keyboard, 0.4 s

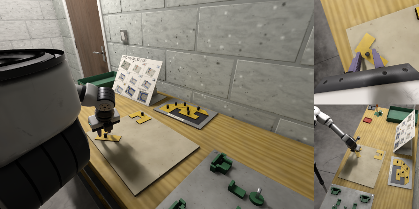R -245 425 577, -28 88 38, 81 0 59, 32. Base. Camera 472, -1 46 89, 100 3 0

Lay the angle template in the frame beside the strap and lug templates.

> d1 f9
